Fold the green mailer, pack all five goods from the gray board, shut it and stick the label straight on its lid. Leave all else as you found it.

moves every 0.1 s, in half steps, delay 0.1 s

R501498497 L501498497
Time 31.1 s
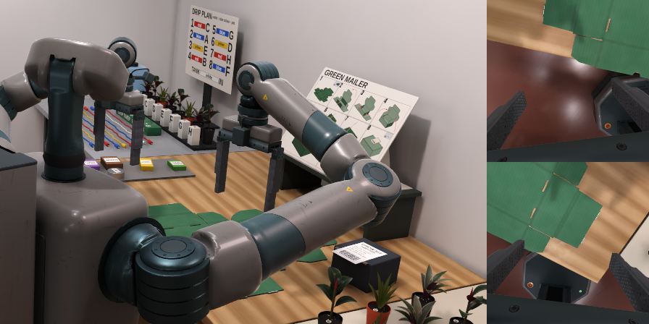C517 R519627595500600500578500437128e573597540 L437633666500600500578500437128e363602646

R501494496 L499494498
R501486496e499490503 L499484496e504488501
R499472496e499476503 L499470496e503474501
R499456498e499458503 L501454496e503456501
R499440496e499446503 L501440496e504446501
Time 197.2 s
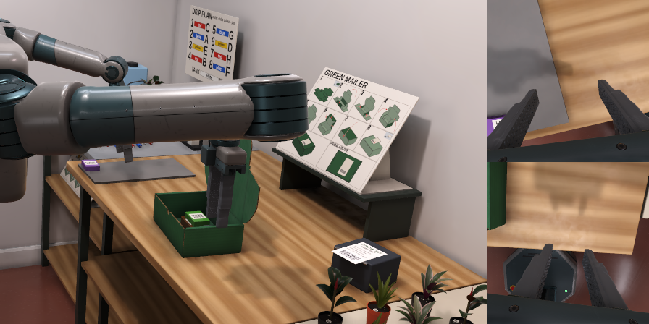C517 R506638588500600500542500409046e523554506 L429656744516599506541499409090e337573729

L389518592
L389518592
L389518592
L395518586
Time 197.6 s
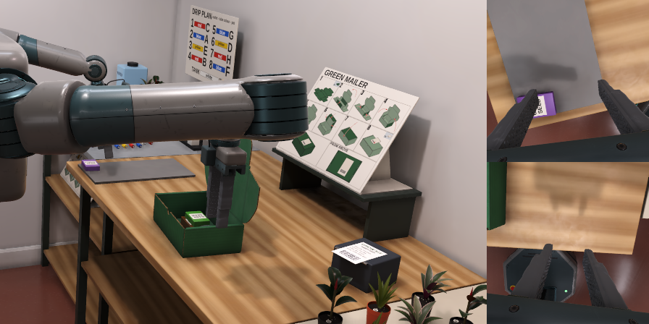C517 R506638588500600500542500409046e523554506 L412660759516599506541499409090e324575725

L424512564
L455506535
hold
hold
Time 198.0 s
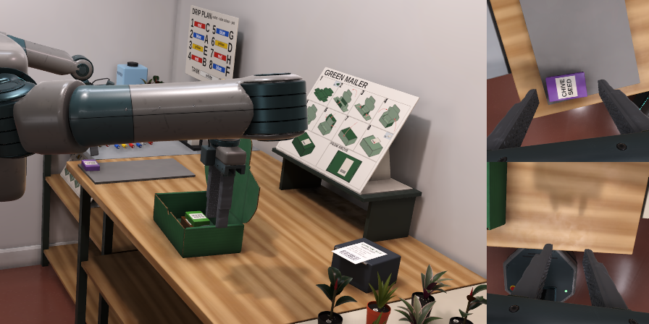C517 R506638588500600500542500409046e523554506 L400662769516599506541499409090e318576723

hold
hold
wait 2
L501496496
R501500496
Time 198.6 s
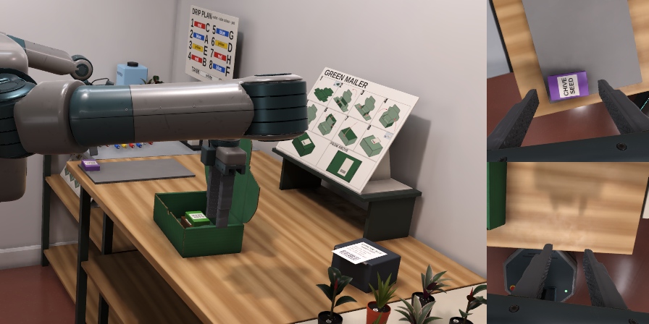C517 R506638588500600500542500409046e523554506 L400662769516599507541500409090e317576723

hold
hold
R499498496
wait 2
L497526497500500500497
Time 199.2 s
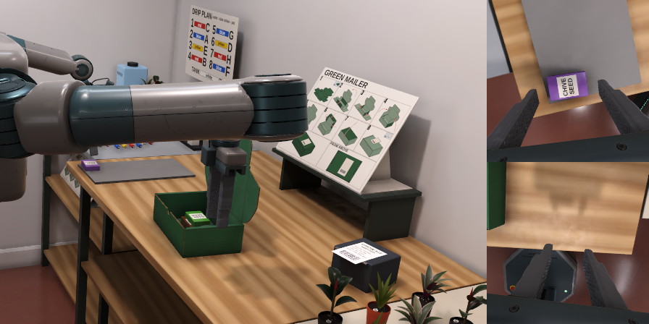C517 R506638588500600500542500409046e523554506 L400662769516599507541500409090e317576723

L494556495
L492576496
L495574497
L497550497502500499500
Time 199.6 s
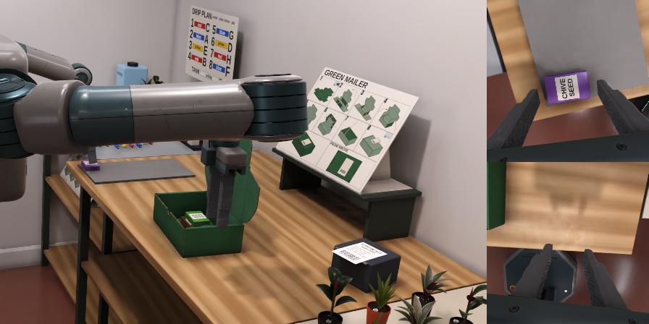C517 R506638588500600500542500409046e523554506 L399670769515599507541500409087e319577723

hold
hold
L499498498502500499476
hold
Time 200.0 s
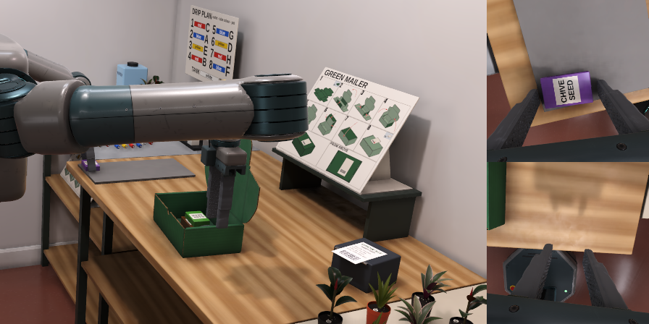C517 R506638588500600500542500409046e523554506 L399675768516599507541500409087e320578723

L499496498500500500500
hold
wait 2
L501452496
L508410491
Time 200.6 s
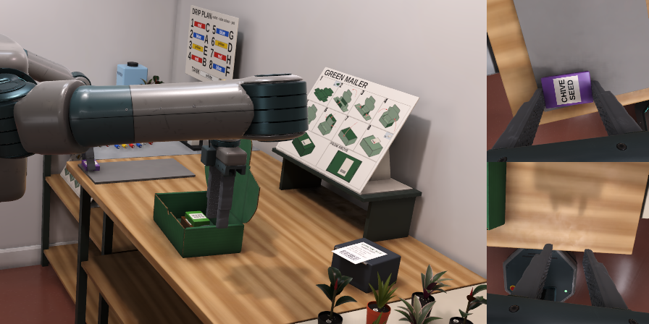C517 R506638588500600500542500409046e523554506 L399675768516599507541500409068e320578723

L529386474
L555394449
L580424428
Re501502502 L599452414e557486522
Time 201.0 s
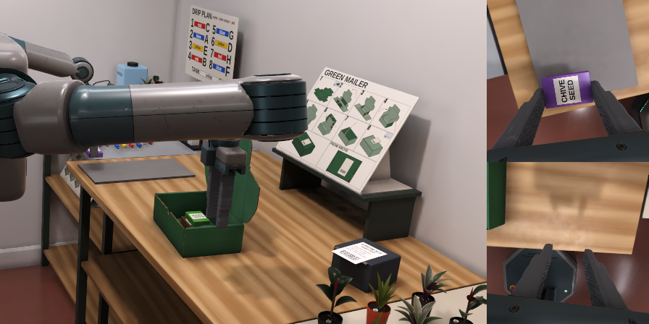C517 R506638588500600500542500409046e523554506 L403661766516598507541500409068e318576723

L609472407
L613478401
L613480401
L613482399
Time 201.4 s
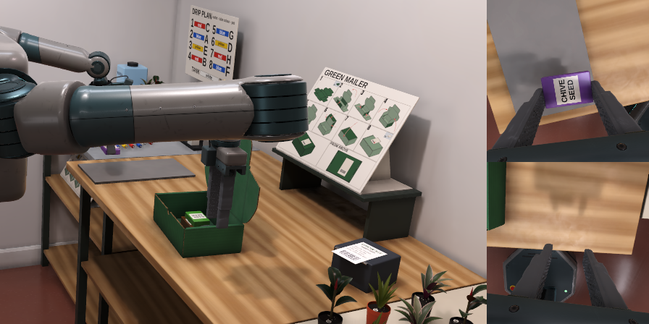C517 R506638588500600500542500409046e523554506 L419655752515599508541501409068e327574726

L613482399
L613484399e613486519
L613482399e620480514
L613482401
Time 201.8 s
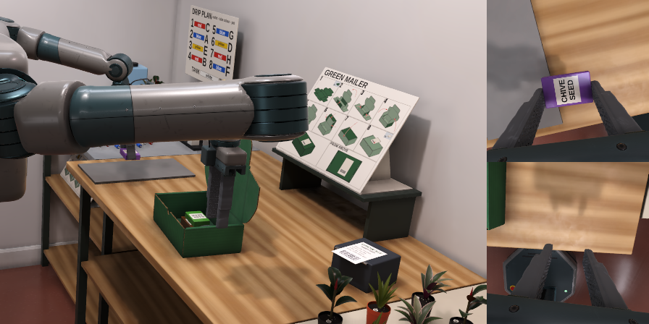C517 R506638588500600500542500409046e523554506 L437653737515599507541501409068e342573730

L613482399
L611484400
L609486394
L604490391e632488485
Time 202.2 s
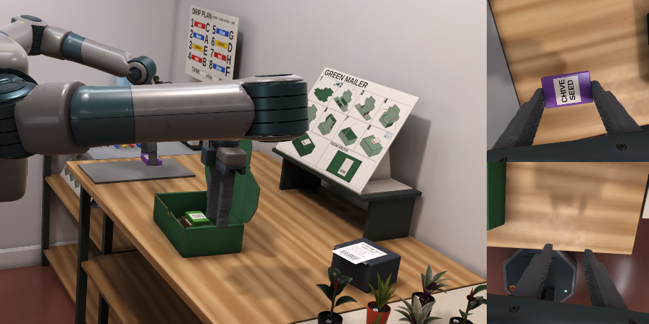C517 R506638588500600500542500409046e523554506 L455651722515599507541500409068e361570731

L598494385
L592498381
L587502376
L581506372
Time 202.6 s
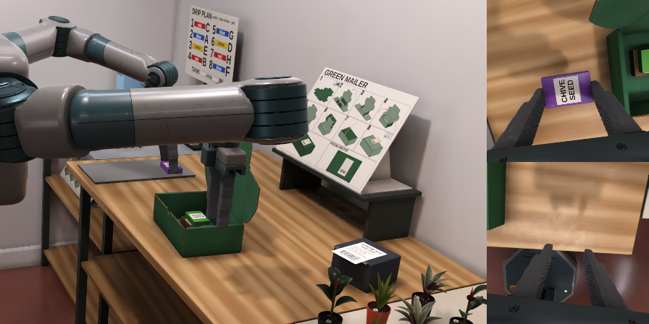C517 R506638588500600500542500409046e523555506 L471650705515599507541500409068e381568729

L577510371
L574512370e627502449
L574512370
L570512375499502498500
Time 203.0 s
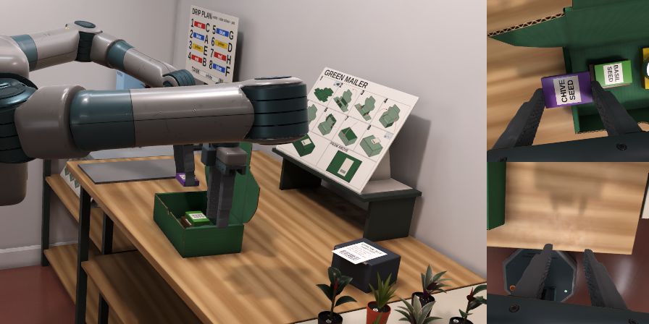C517 R506638587500600500542500409046e523555506 L484651685515599507541501409068e401569723

L550508406
hold
hold
hold
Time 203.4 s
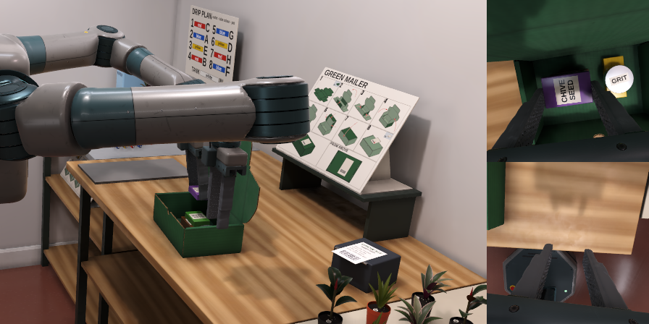C517 R506638587500600500542500409046e523554506 L493653669515599507540501409068e416570715

hold
hold
L499500498
hold
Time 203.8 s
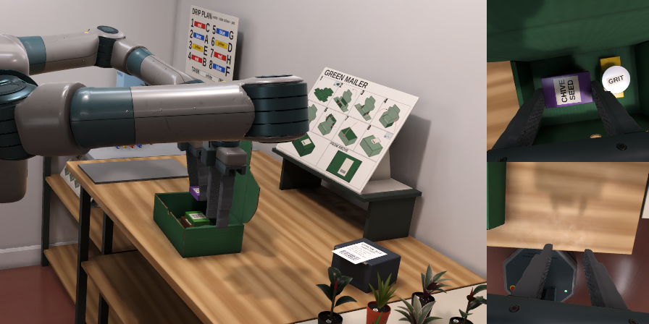C517 R506638587500600500542500409046e523554506 L493653669516598507540500408068e416570715

hold
L498500501
hold
hold
L496538501
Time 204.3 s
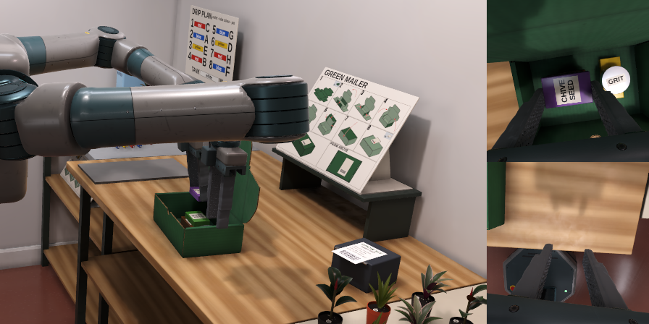C517 R506638587500600500542500409046e523554506 L493653669516598507540500408068e416570715

L496572501500498500500
L494588502
L496572501500498500510
L498542501e505522496
